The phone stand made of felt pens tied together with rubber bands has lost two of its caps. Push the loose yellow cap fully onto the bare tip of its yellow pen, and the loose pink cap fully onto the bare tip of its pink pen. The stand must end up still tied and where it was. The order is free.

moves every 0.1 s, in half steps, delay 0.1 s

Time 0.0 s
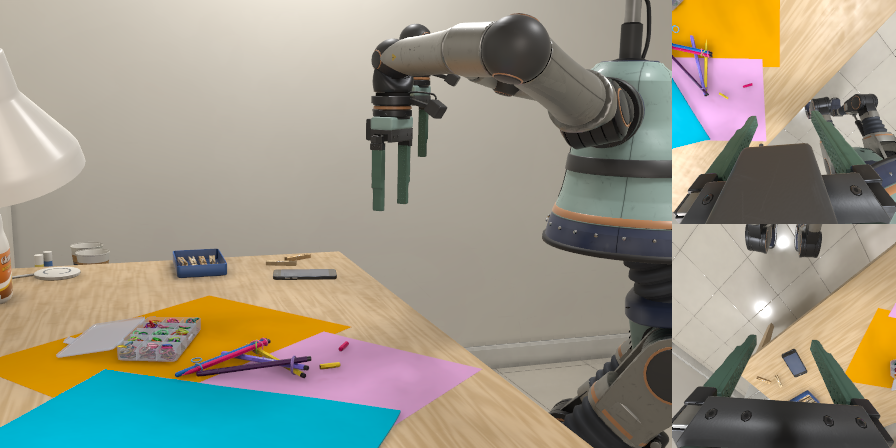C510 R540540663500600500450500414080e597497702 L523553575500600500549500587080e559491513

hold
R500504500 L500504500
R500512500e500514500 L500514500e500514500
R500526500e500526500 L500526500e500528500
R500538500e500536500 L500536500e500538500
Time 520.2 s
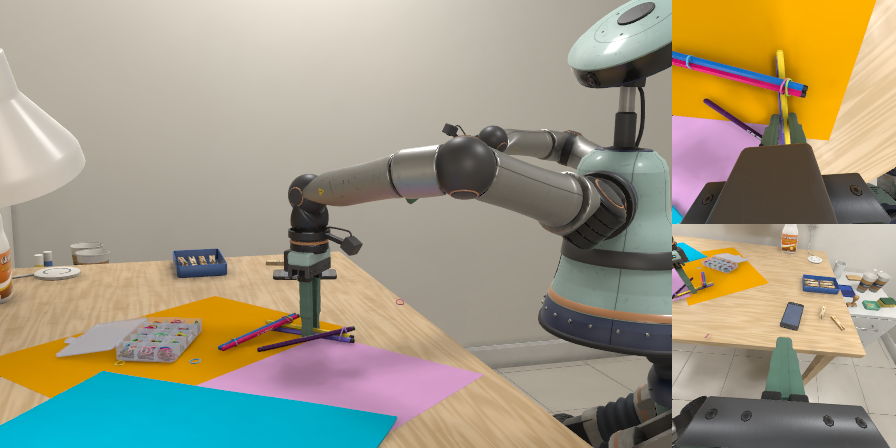C510 R540566683419554478474501597000e645541739 L490607568500600500543499591013e546531527

hold
hold
hold
hold
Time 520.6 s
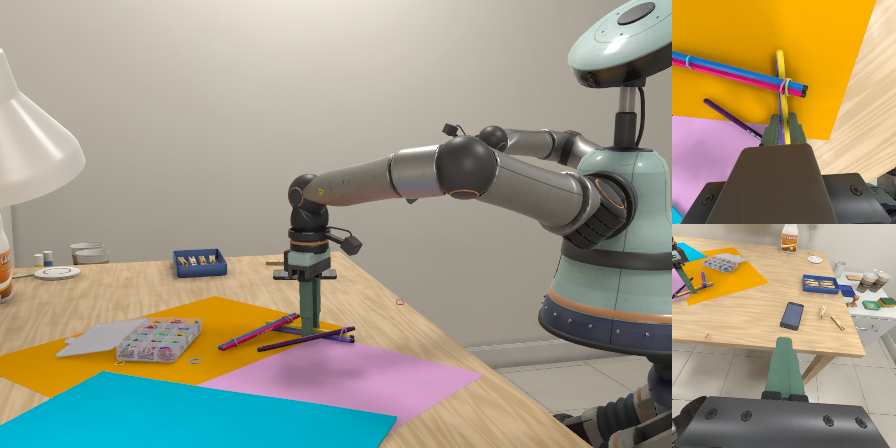C510 R540566683419554478474501597000e645541739 L490607568500600500543499591013e546531527

hold
hold
hold
hold
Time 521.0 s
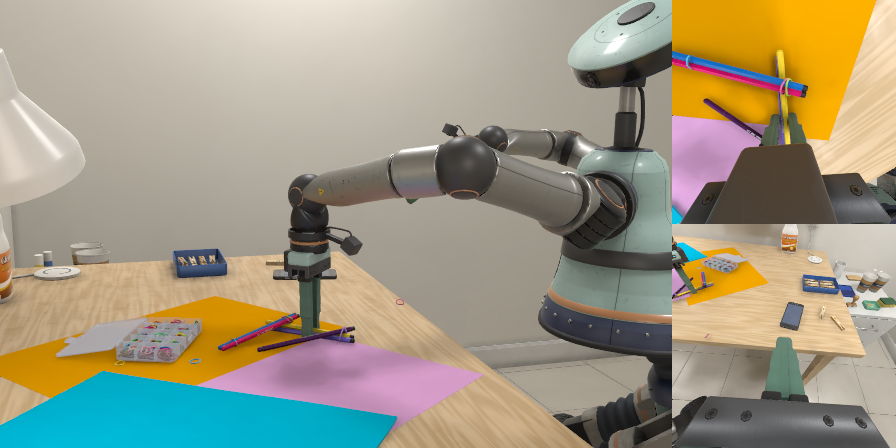C510 R540566683419554478474501597000e645541739 L490607568500600500543499591013e546531527

hold
hold
hold
hold
hold
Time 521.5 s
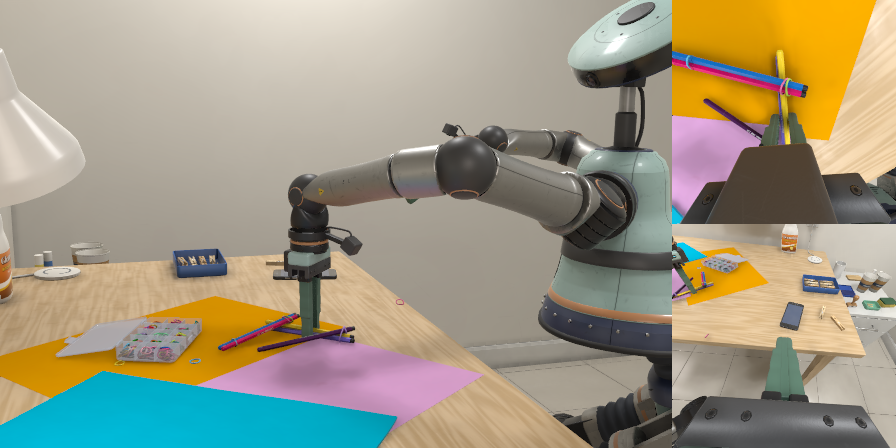C510 R540566683419554478474501597000e645541739 L490607568500600500543499591013e546531527

hold
hold
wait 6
L500500500500500500497
L500500500500500500497
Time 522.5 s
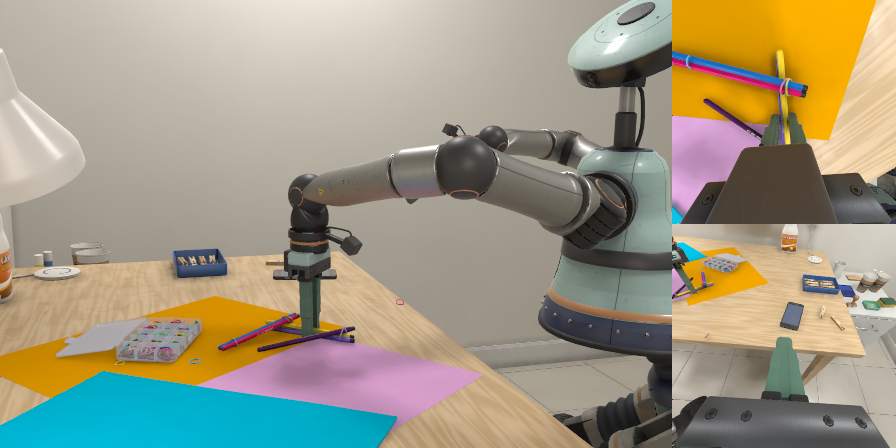C510 R540566683419554478474501597000e645541739 L490607568500600500543499591013e546531527

L500500500500500500497
L500500500500500500497
hold
hold
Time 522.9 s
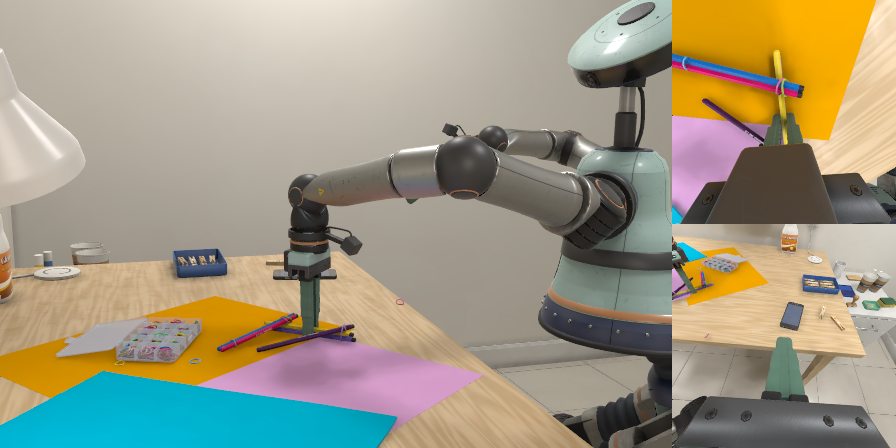C510 R540566683419554478474501597000e645541739 L490607568500600500543499591007e546531527

hold
L500500500500500500497
hold
L500498500
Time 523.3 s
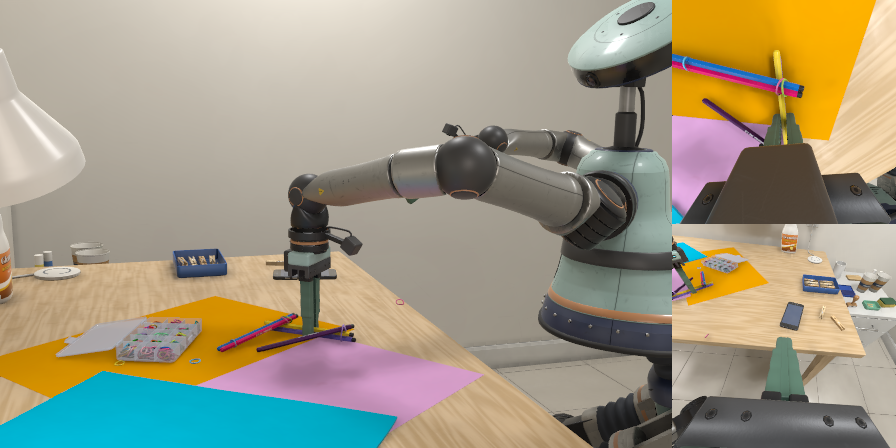C510 R540566683419554478474501597000e645541739 L490607568500600500543499591007e546531527

L500496500
L500496500
hold
hold
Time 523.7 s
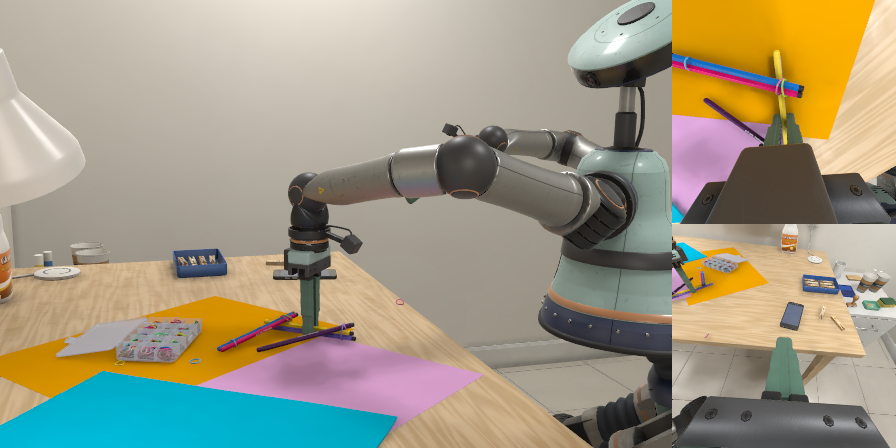C510 R540566683419554478474501597000e645541739 L490606568500600500543499591007e546531527

hold
hold
hold
hold
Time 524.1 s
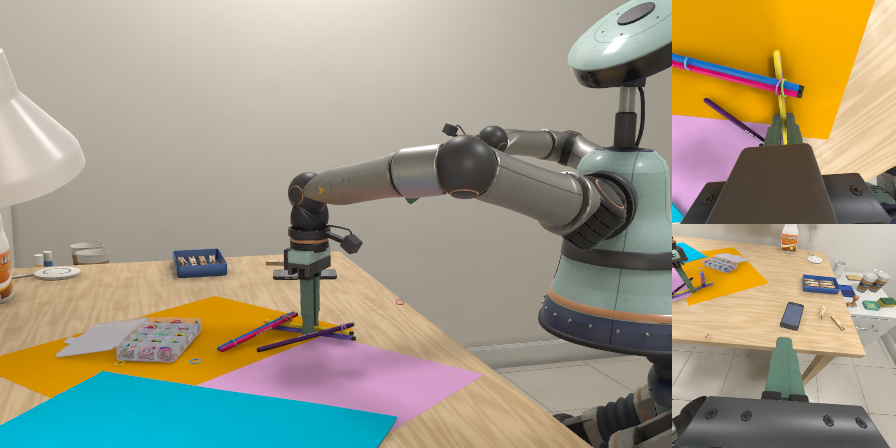C510 R540566683419554478474501597000e645541739 L490606568500600500543499591007e546531527

hold
hold
hold
hold
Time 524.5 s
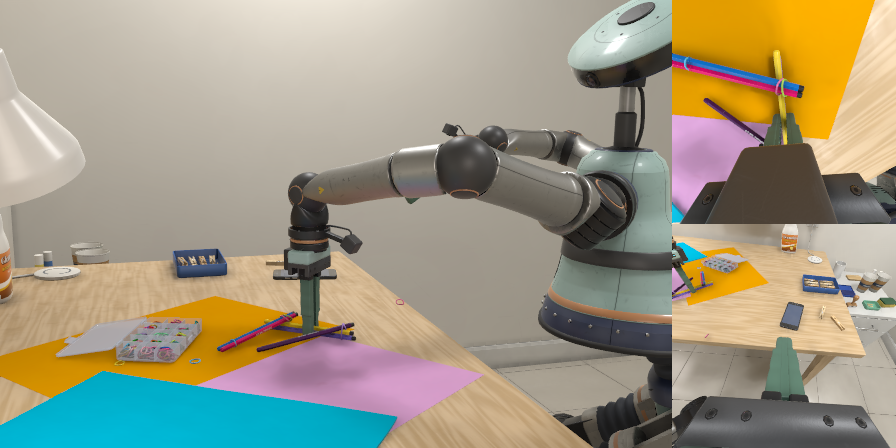C510 R540566683419554478474501597000e645541739 L490606568500600500543499591007e546531527

hold
hold
hold
hold
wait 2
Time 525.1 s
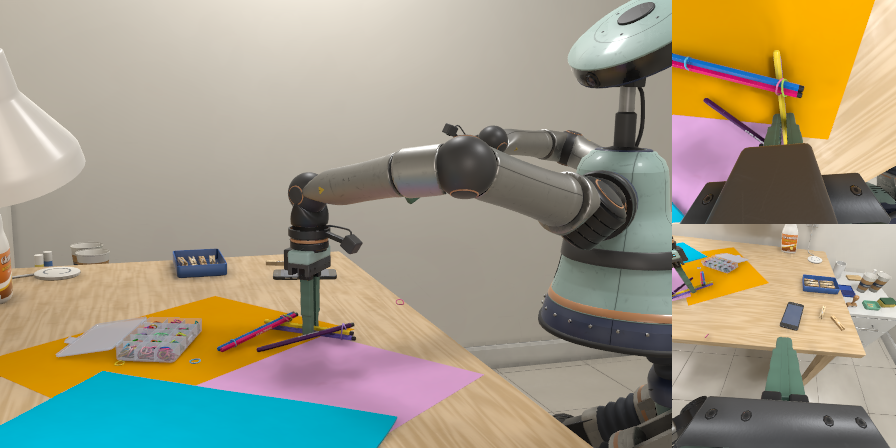C510 R540566683419554478474501597000e645541739 L490606568500600500543499591007e546531527

hold
hold
hold
hold
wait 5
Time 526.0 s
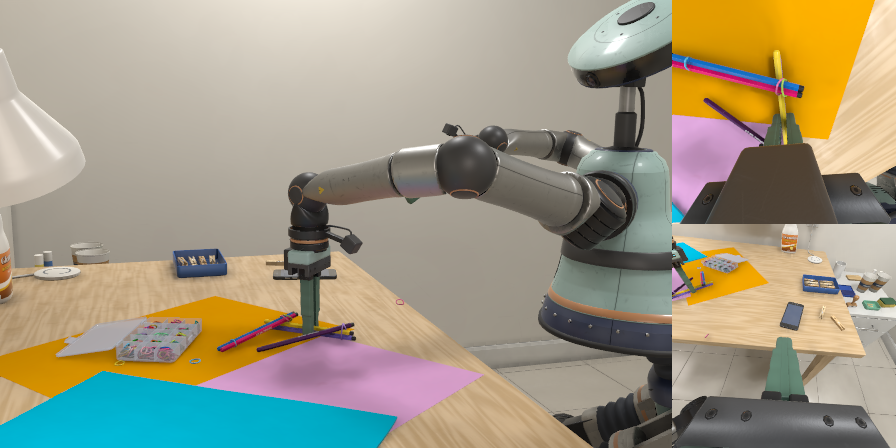C510 R540566683419554478474501597000e645541739 L490606568500600500543499591007e546531527

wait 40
L501498492500498500500
L504496486
L507498479500496500500
L507498475
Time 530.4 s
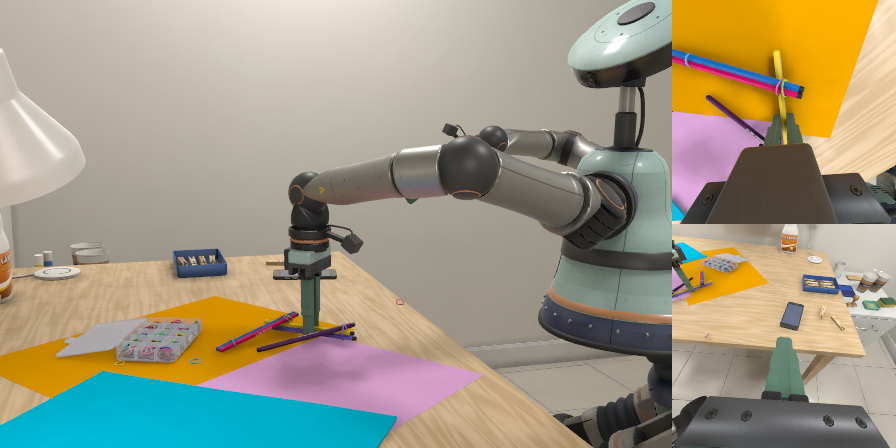C510 R540566683419554478474501597000e645541739 L490606566500600500542499591007e547531526

L503498473499496502500
L502498475500496500500
L503500479498496499500
L500500485
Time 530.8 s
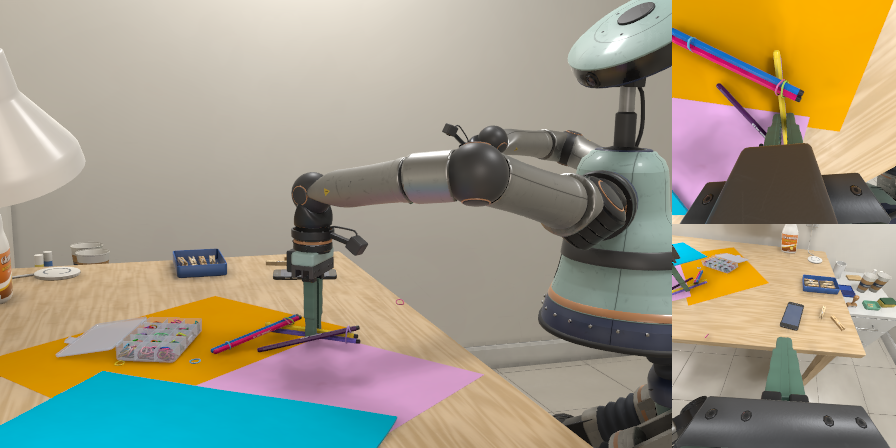C510 R540566683419554478474501597000e645541739 L491606561500600500539499592007e550533521

L500500491
hold
hold
hold
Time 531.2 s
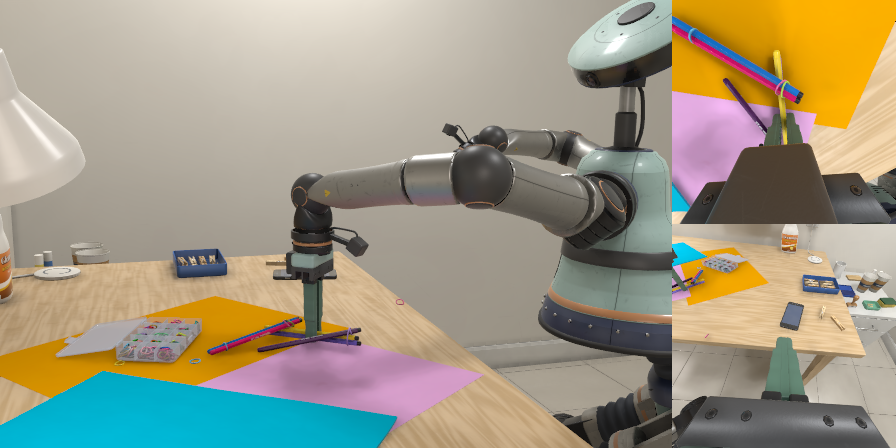C510 R540566683419554478474501597000e645541739 L491606558500600500538500593007e550533520

hold
hold
hold
hold
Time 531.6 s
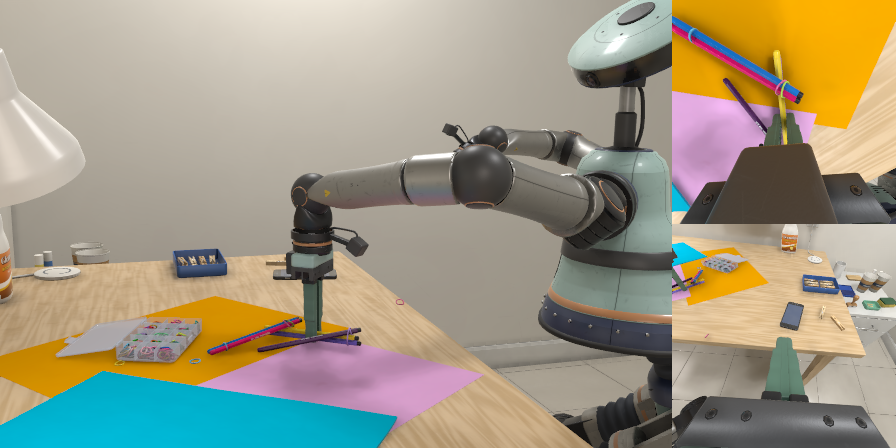C510 R540566683419554478474501597000e645541739 L491606558500600500538500593007e550533520

hold
hold
hold
hold
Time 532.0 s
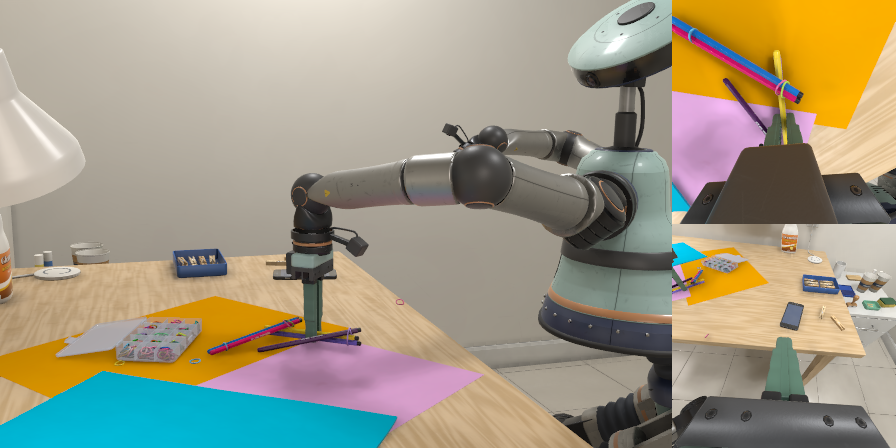C510 R540566683419554478474501597000e645541739 L491606558500600500538500593007e550533520

hold
hold
hold
hold
hold
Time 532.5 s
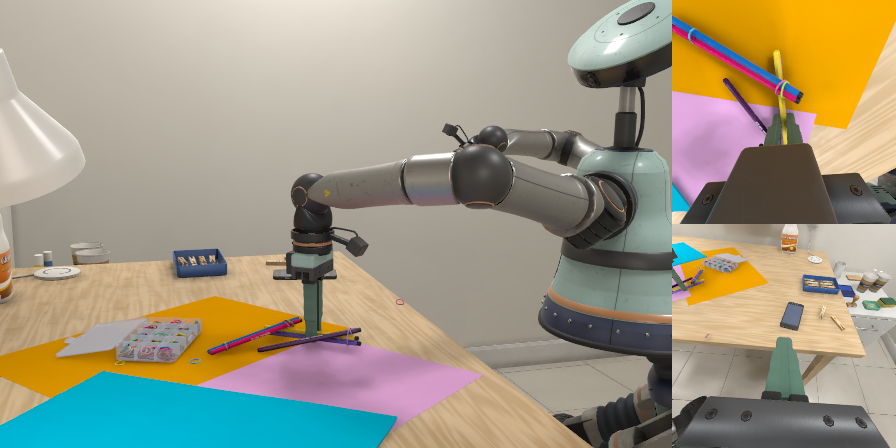C510 R540566683419554478474501597000e645541739 L491606558500600500538500593007e550533520

hold
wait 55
L500502500
L500506500
L500506500
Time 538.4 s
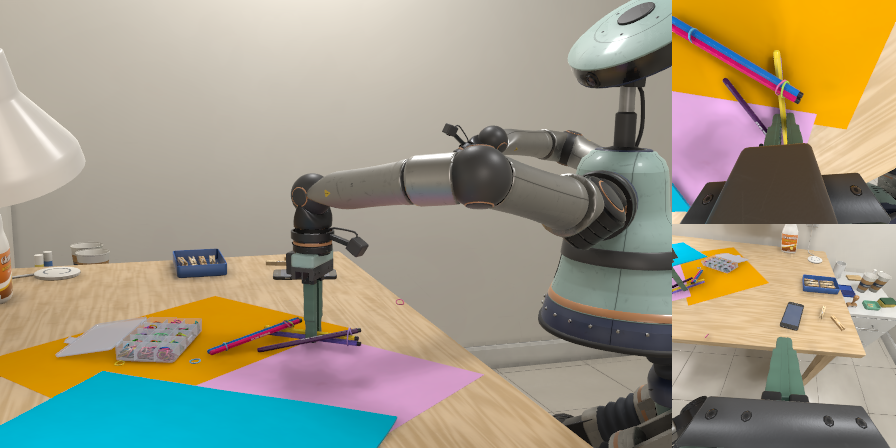C510 R540566683419554478474501597000e645541739 L491606558500600500538500593007e550533520

L500504500502500501506
hold
hold
hold
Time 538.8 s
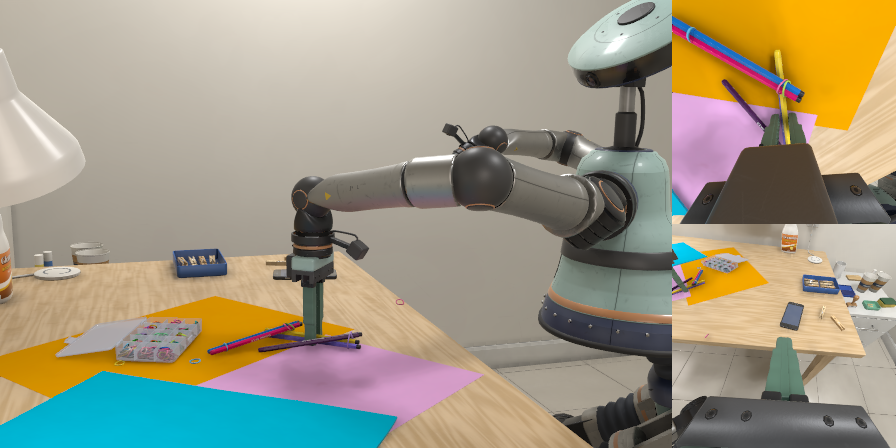C510 R540566683419554478474501597000e645541739 L491607558500600500538500593013e550534520

L499500502
L497498503
L494496504
L489494504
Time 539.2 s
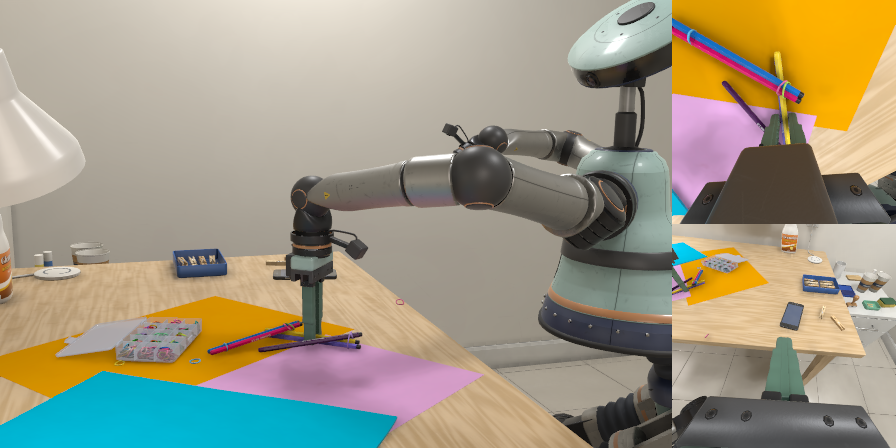C510 R540566683419554478474501597000e645541739 L491607559500600500538500592013e550534520

L489494504
L492496503
hold
hold
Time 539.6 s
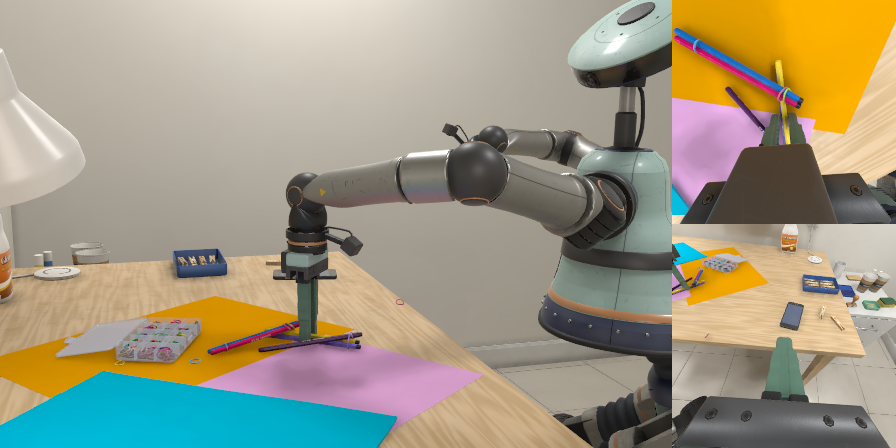C510 R540566683419554478474501597000e645541739 L489606559500600500538500593013e549533522

L500500500500500500496
hold
L500500500500500500497
hold
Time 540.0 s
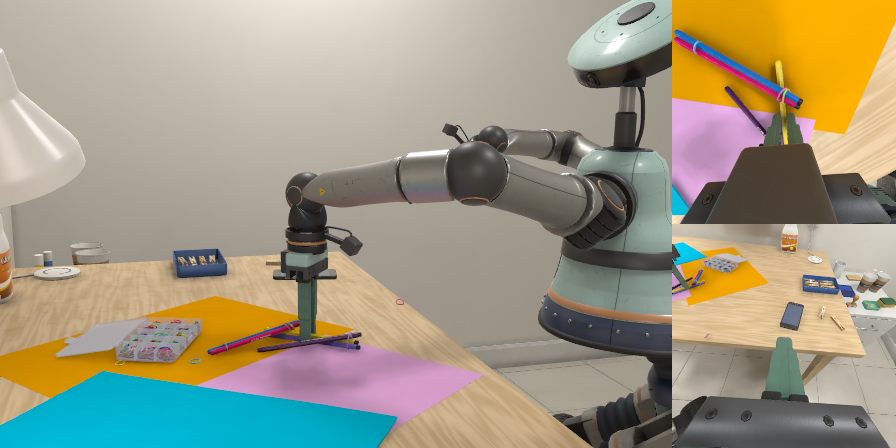C510 R540566683419554478474501597000e645541739 L489606559500600500538500593007e549533523

hold
L500498500500500500497
L500494500
L501496503500504500500
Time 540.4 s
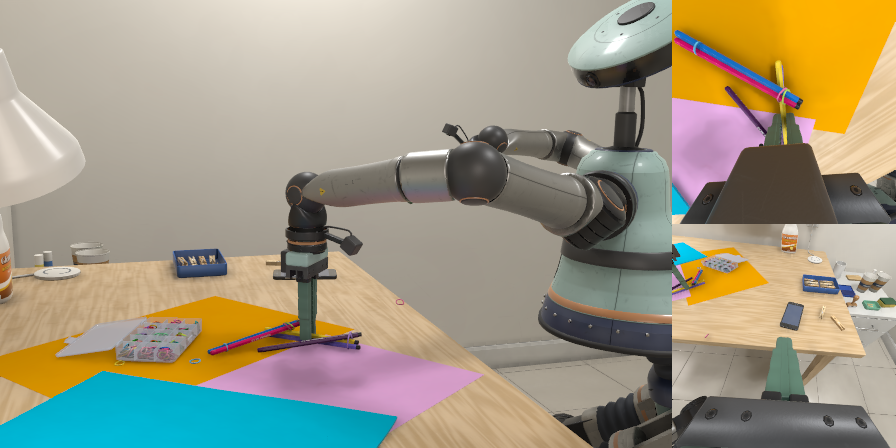C510 R540566683419554478474501597000e645541739 L489605559500600500538500593007e549532523

L504498506500512500500
L505500509500518500500
L506500511500520500500
L506500511500522500500
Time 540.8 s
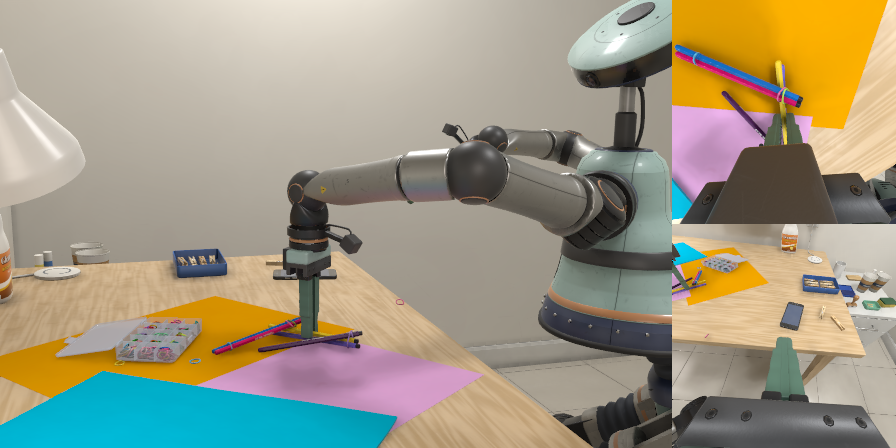C510 R540566683419554478474501597000e645541739 L490605561500600500547500588007e549532523

L506500511500522500500
L509500510500522500500
L509500510500522500500
L505498509500518500500
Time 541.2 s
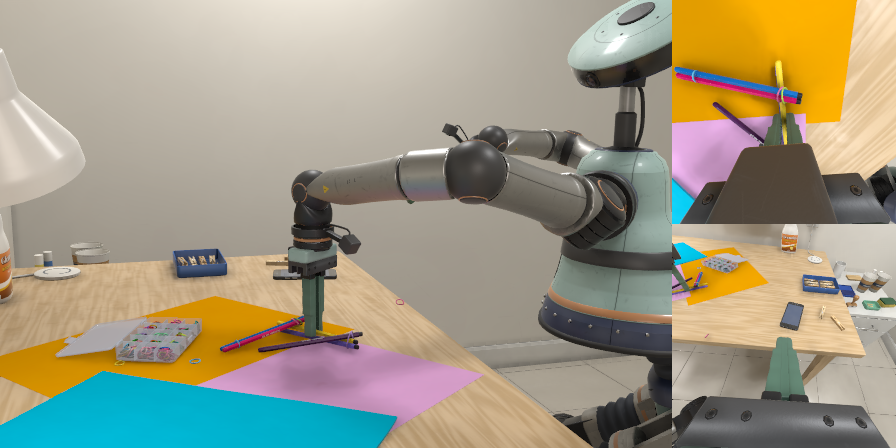C510 R540566683419554478474501597000e645541739 L491605563500600500561500579007e549532523

L504498506500512500500
L503500503500506500500
hold
hold
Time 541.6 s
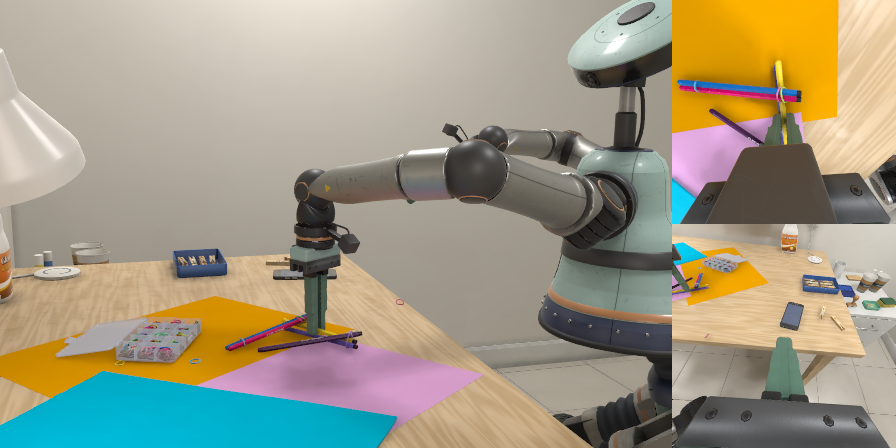C510 R540566683419554478474501597000e645541739 L492605565500600500567500574007e549532523

hold
hold
hold
hold
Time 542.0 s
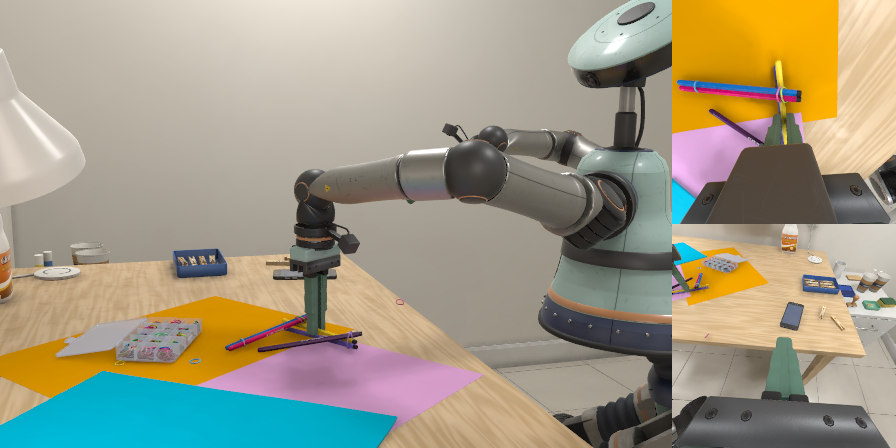C510 R540566683419554478474501597000e645541739 L492605565500600500567500574007e549532523

hold
hold
hold
hold
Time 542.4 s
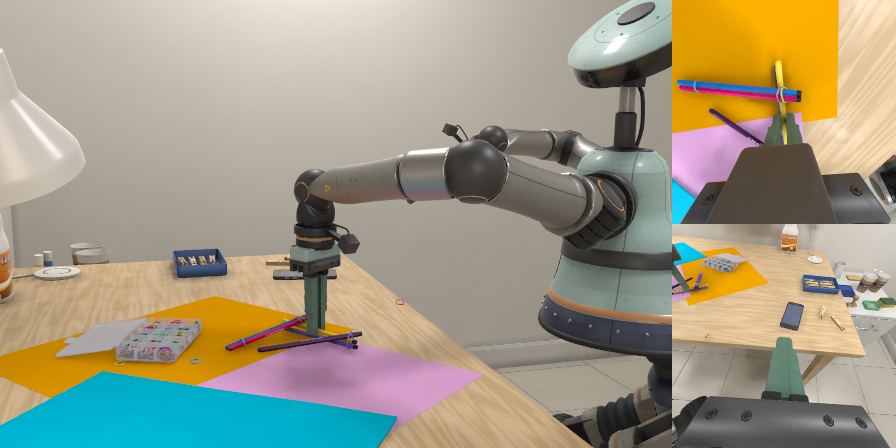C510 R540566683419554478474501597000e645541739 L492605565500600500567500574007e549532523

hold
hold
hold
hold
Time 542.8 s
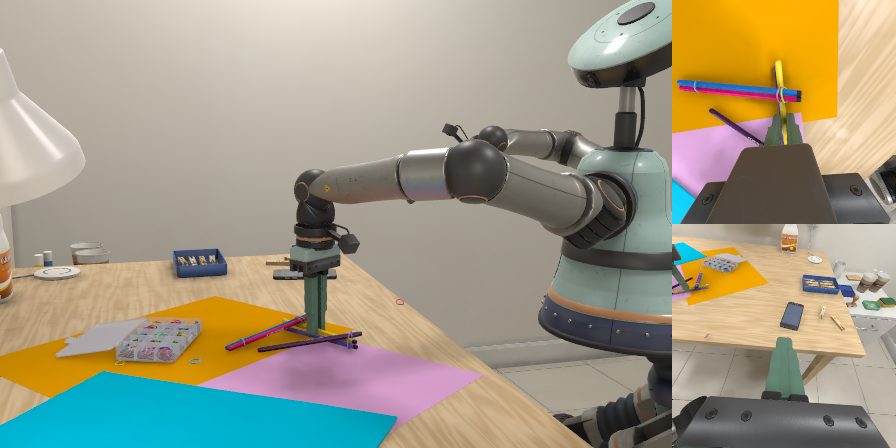C510 R540566683419554478474501597000e645541739 L492605565500600500567500574007e549532523

hold
hold
hold
hold
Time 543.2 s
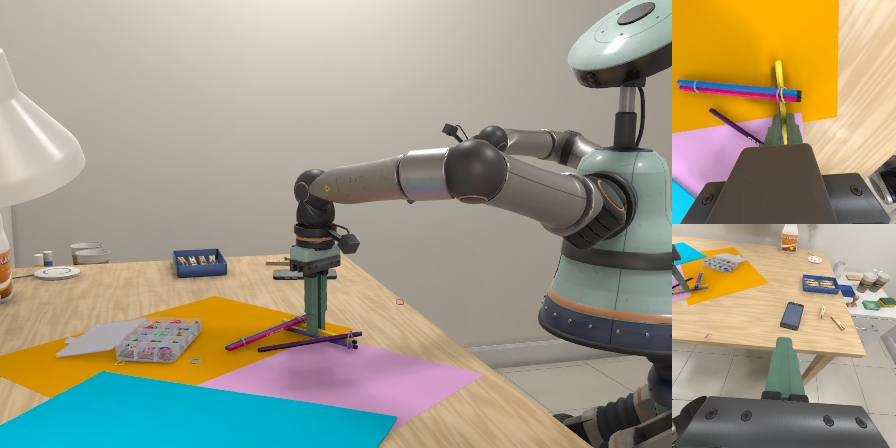C510 R540566683419554478474501597000e645541739 L492605565500600500567500574007e549532523

hold
hold
hold
hold
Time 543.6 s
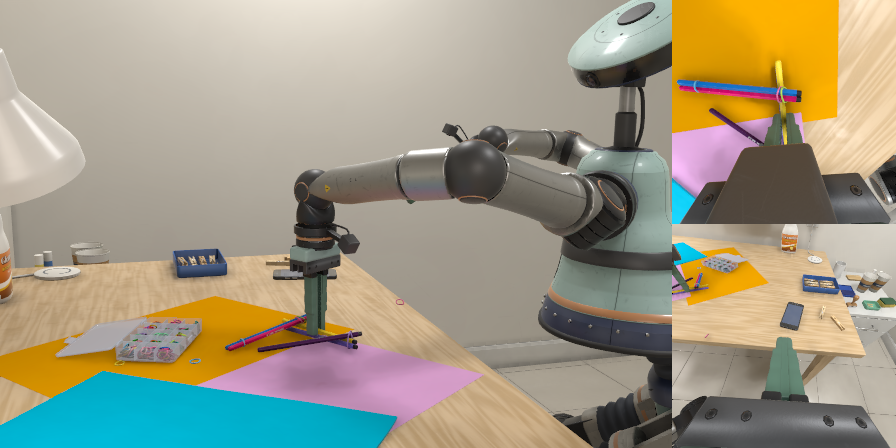C510 R540566683419554478474501597000e645541739 L492605565500600500567500574007e549532523

hold
hold
hold
hold
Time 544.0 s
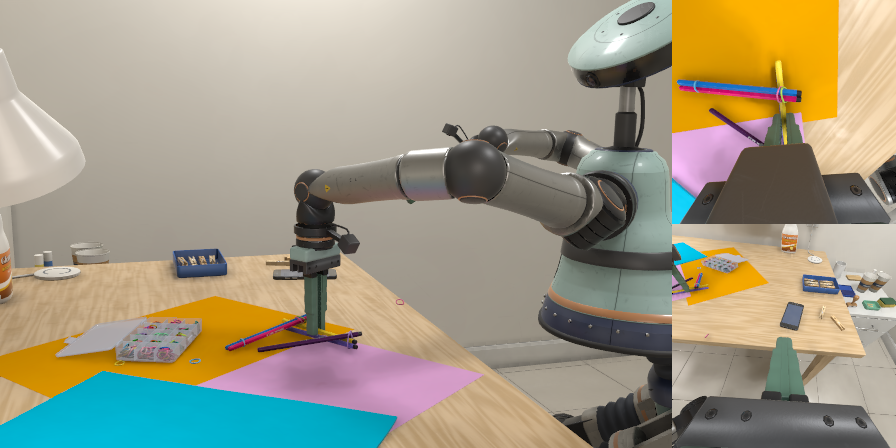C510 R540566683419554478474501597000e645541739 L492605565500600500567500574007e549532523

hold
hold
hold
hold
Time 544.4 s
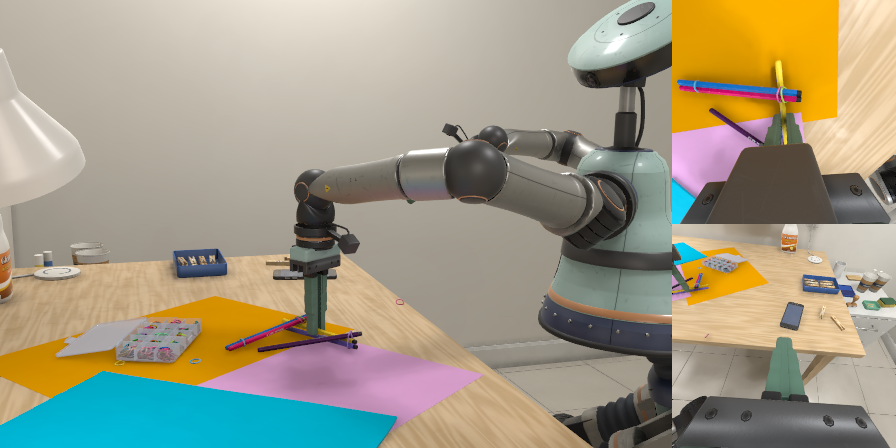C510 R540566683419554478474501597000e645541739 L492605565500600500567500574007e549532523

hold
hold
hold
hold
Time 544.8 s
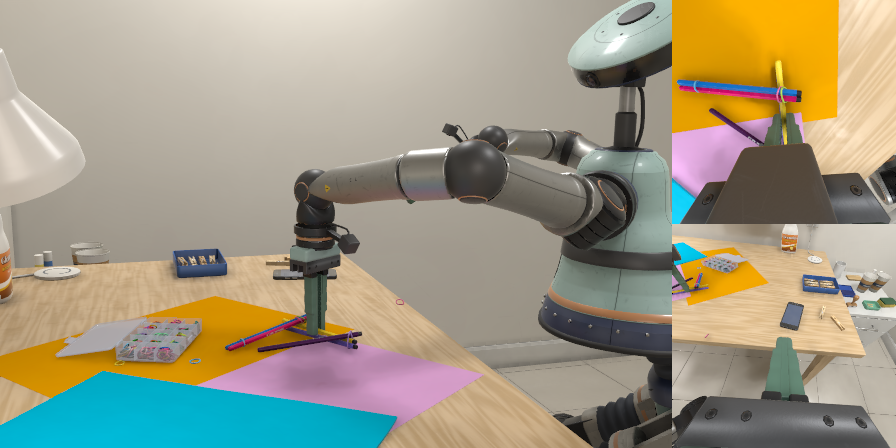C510 R540566683419554478474501597000e645541739 L492605565500600500567500574007e549532523

hold
L500502500
L500504500500500500507
hold
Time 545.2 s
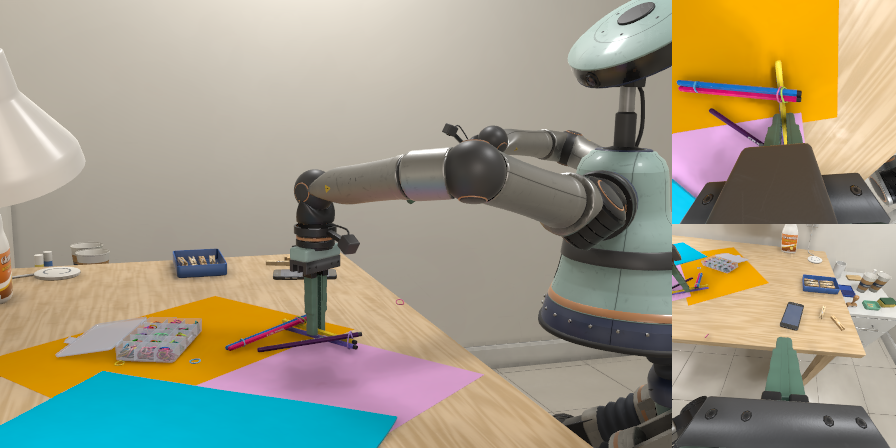C510 R540566683419554478474501597000e645541739 L492605565500600500567500574007e549532523

hold
hold
L500498500
L500492500
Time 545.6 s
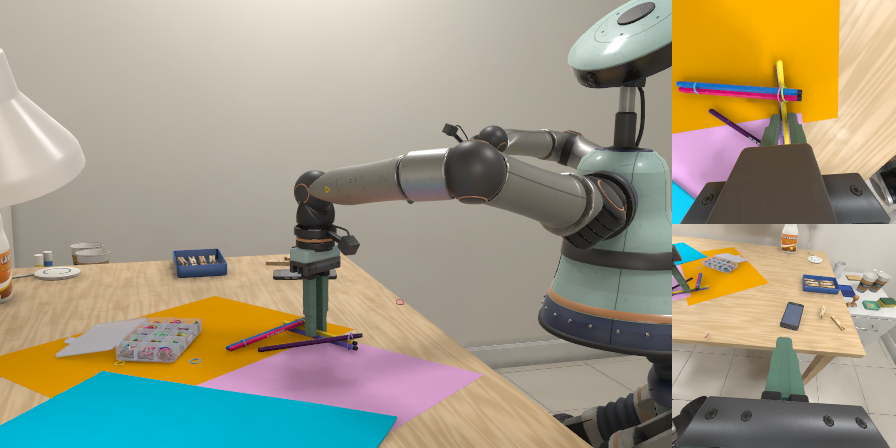C510 R540566683419554478474501597000e645541739 L492605564500600500567500574014e549532523

L501484498
L502478496500500500503
L501478492500496500500
L500484489500484500500
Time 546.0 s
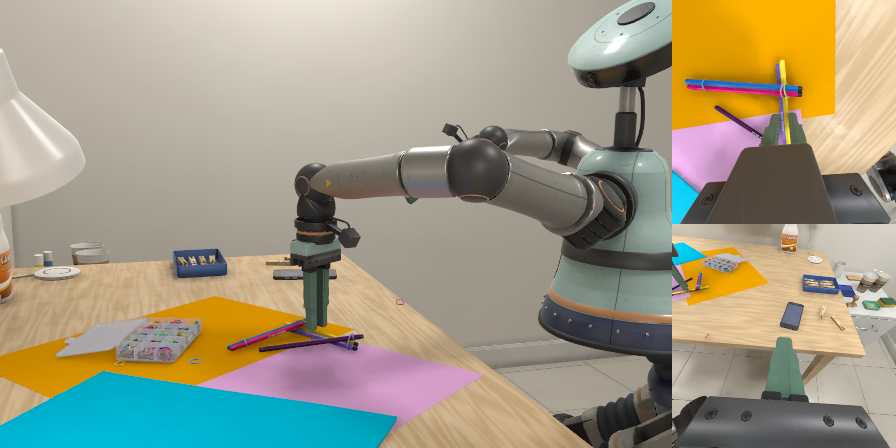C510 R540566683419554478474501597000e645541739 L492602564500600500567500575014e549531522

L501492487500472500500
L501494487500466500500
L501496487498466499500
L501498487498466499500e503508493
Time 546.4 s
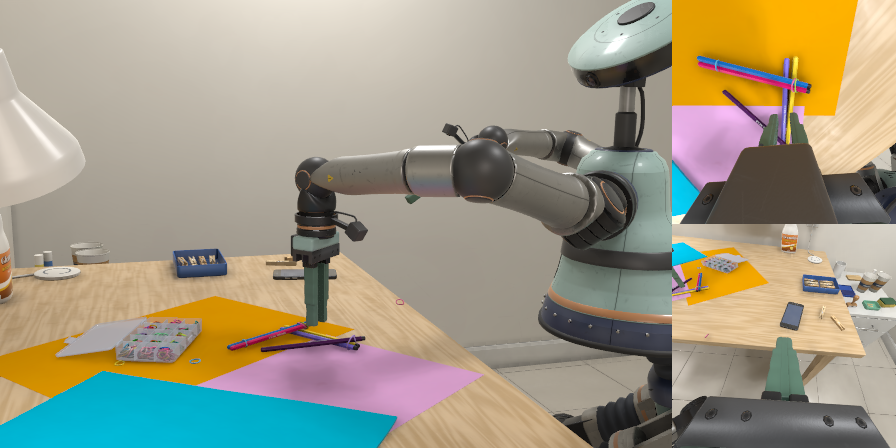C510 R540566683419554478474501597000e645541739 L492600561500600500550500587017e551531521

L501498487500464500500
L503498484500464500500
L501498483500466500500
L502500481500466500500
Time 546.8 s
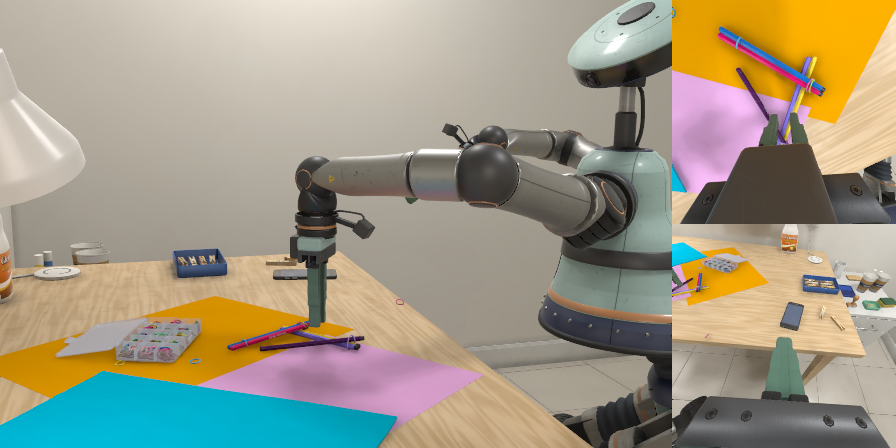C510 R540566683419554478474501597000e645540739 L493599558500600500525500597017e552533519

L503500479500466500500
L503500479500466500500
L503502479500466500500
L502504481500472500500
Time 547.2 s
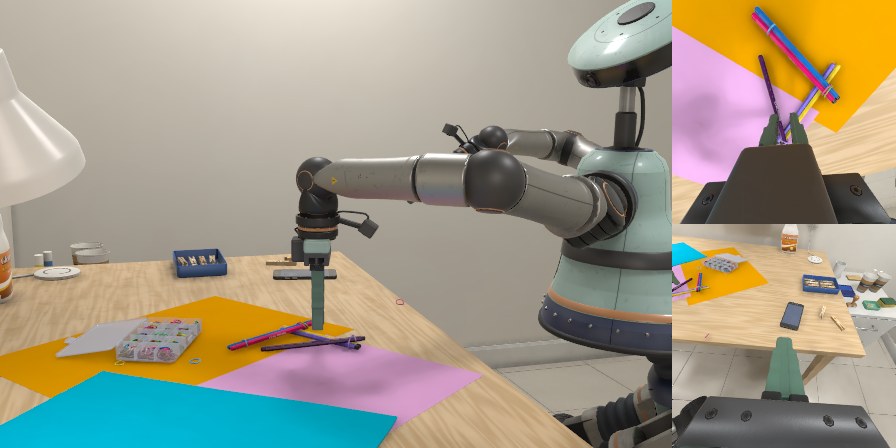C510 R540566683419554478474501597000e645541739 L493599554500600500499500600017e554535516

L502502486500482500500
L501500492500490500500
hold
hold
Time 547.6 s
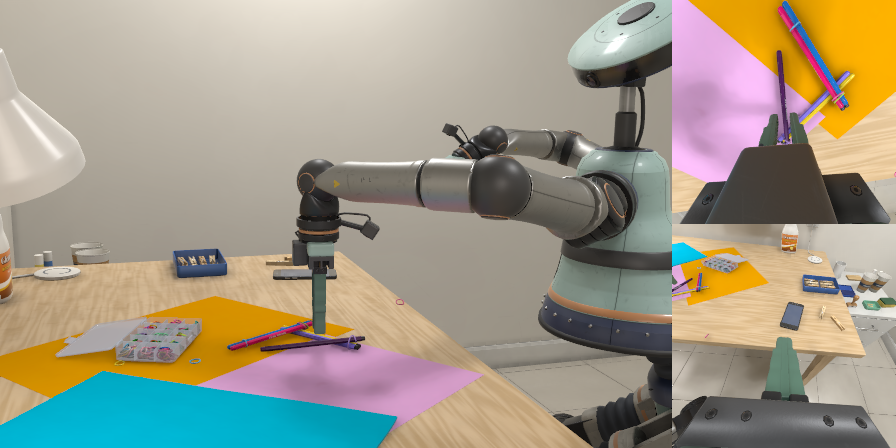C510 R540566683419554478474501597000e645541739 L494600551500600500487499599017e555536514

hold
hold
hold
hold
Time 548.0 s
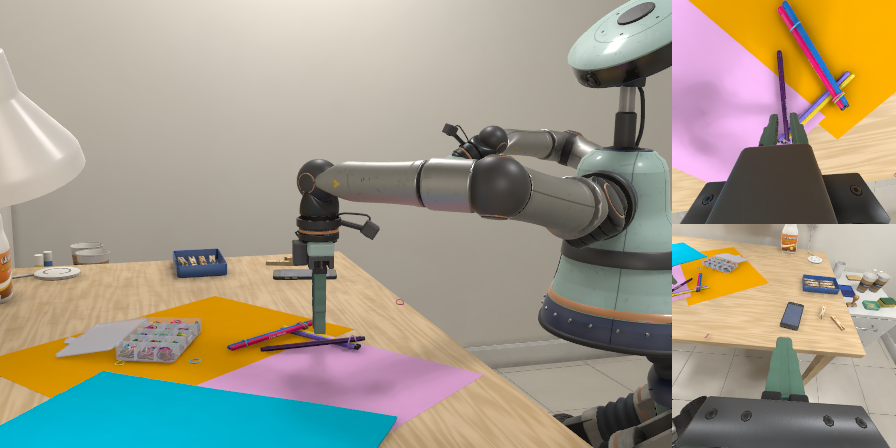C510 R540566683419554478474501597000e645541739 L494600551500600500487500599017e555536514

hold
hold
hold
hold
hold
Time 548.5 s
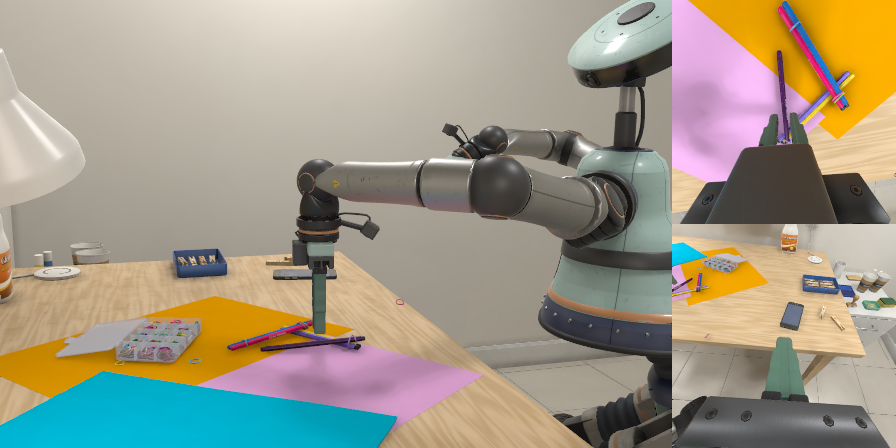C510 R540566683419554478474501597000e645540739 L494600551500600500487500599017e555536514

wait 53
L504512502
L510524502
L510532502
L504530500500502500500
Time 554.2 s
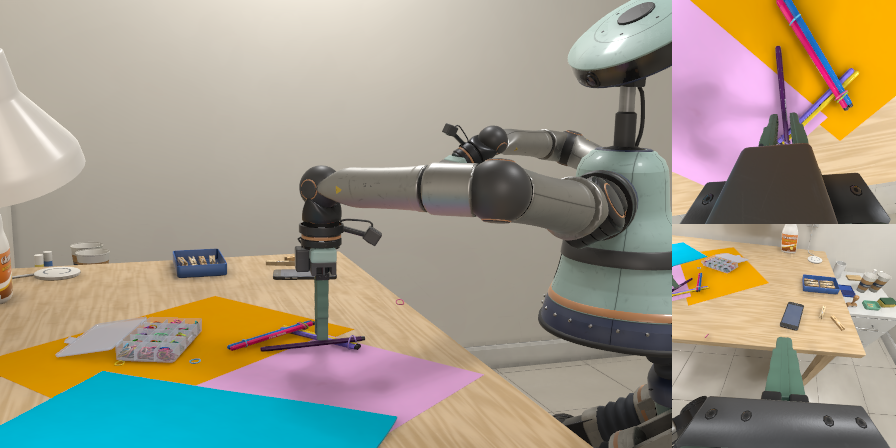C510 R540566683419554478474501597000e645541739 L495603551500600500487500599017e556537514

L502520501
hold
hold
L500498500500500500494
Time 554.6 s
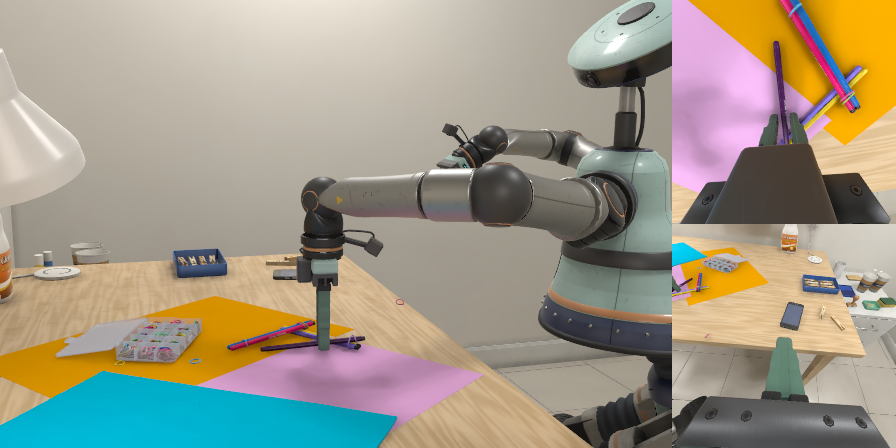C510 R540566683419554478474501597000e645540739 L495606552500600500488500599017e555539513

hold
L500500500500500500496
hold
L500500500500500500497
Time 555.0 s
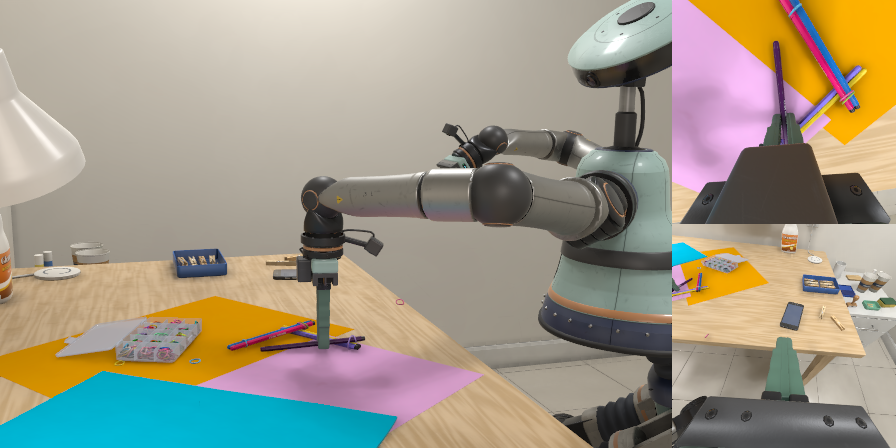C510 R540566683419554478474501597000e645541739 L495606552500600500488500599008e556539513

hold
hold
L498500499500496500500
L499500497499492502500
L499498497499488502500
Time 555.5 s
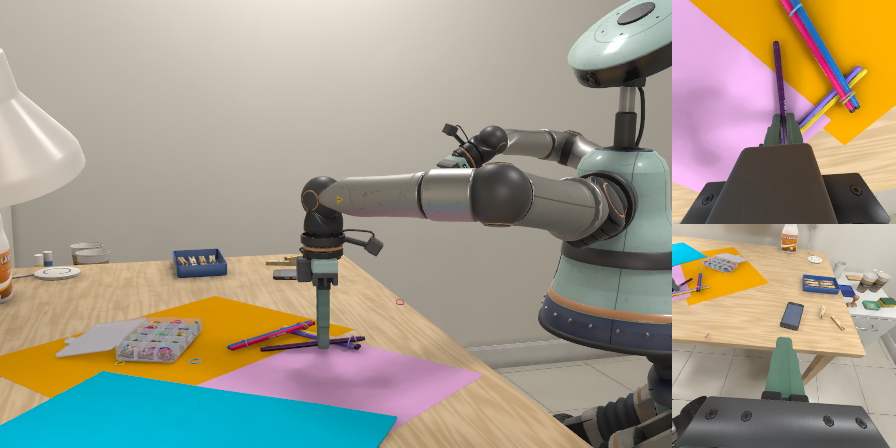C510 R540566683419554478474501597000e645541739 L495606551500600500487500599007e555539514

L497498497499484502500
L497500497499484502500
L497500497499484502500
L499500497499484502500
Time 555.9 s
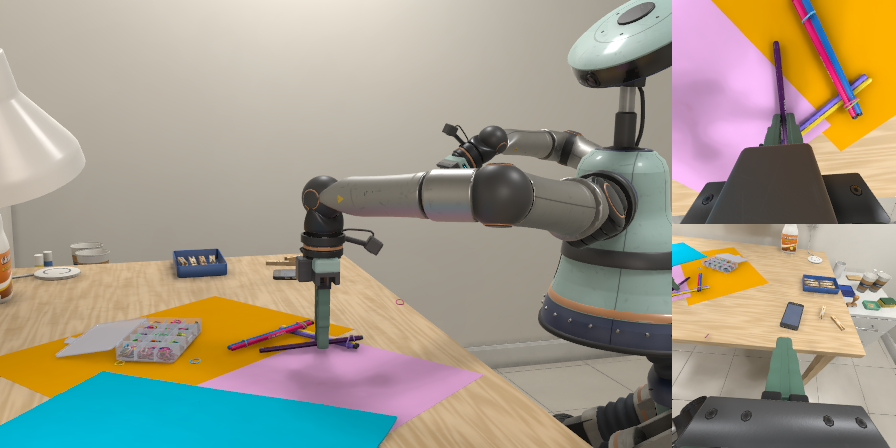C510 R540566683419554478474501597000e645541739 L495606551498600500476500597007e556539513

L499500497500484500500
L499500497500484500500
L497500497500484500500
L498498499500484500500
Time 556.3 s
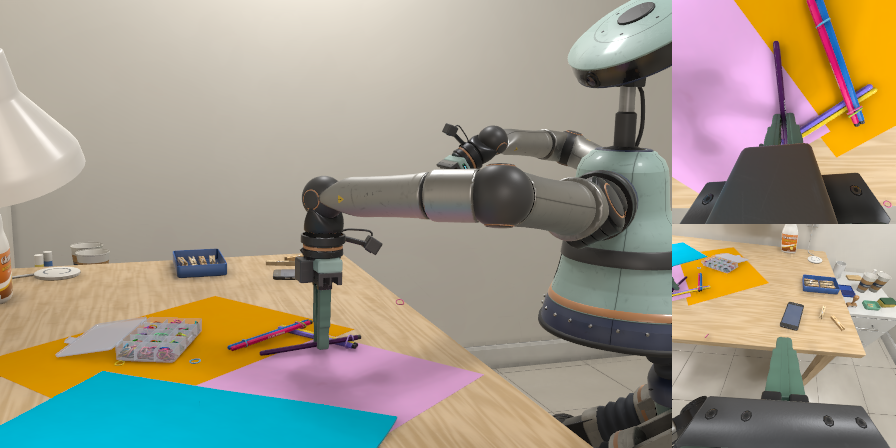C510 R540566683419554478474501597000e645541739 L494606550498600499465500594007e556539513

L498500499500484500500
L499500497500484500500
L499500497500484500500
L499500497500484500500
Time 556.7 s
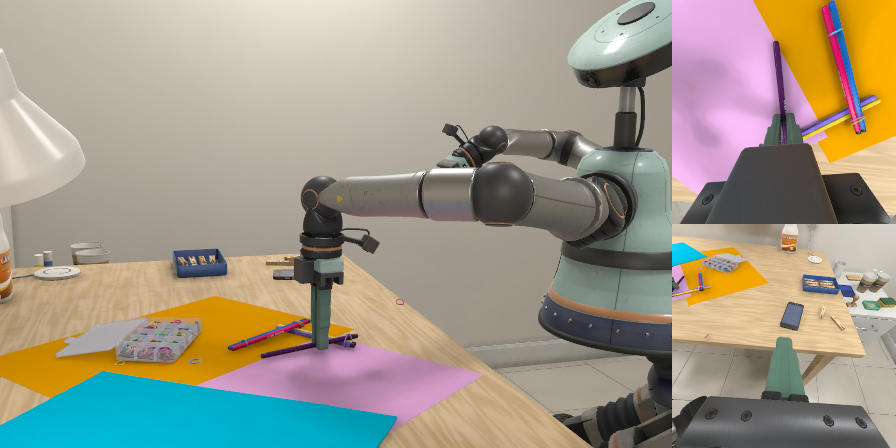C510 R540566683419554478474501597000e645541739 L494606550498600499453500589007e556539513

L501500498500486500500
L501500498500488500500
L500500500500490500500
hold
